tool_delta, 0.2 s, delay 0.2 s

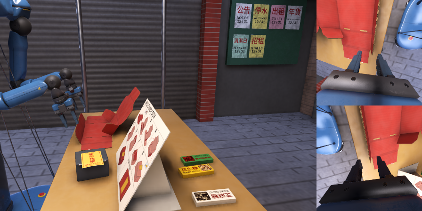R -445 395 1114, 30 95 6, 92 -31 24, 44. L -511 396 1446, 30 95 6, -94 31 -13, 44. Base. Camera 502, 0 26 97, 100 -1 0

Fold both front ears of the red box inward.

R500496500499500506500 L500504500500500494500 B500500500
